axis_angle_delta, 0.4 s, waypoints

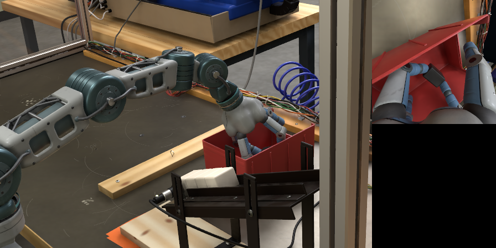R 160 819 75, 24 44 -87, 89 26 38, 44, tips 0 -31 157, 98 0 156, 0 32 157, -98 0 156. Camera 1082 -139 793, -71 55 -43, 65 76 -9

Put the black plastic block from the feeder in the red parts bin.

position: 0.0 0.0 -2.2; rotation: 0.72 0.27 0.64 0.2; gripper: 2.9; thumb: 0.0 1.3 -0.6; index: 0.0 0.0 0.0; middle: 0.0 -2.4 -1.1; ring: 0.0 0.0 0.0
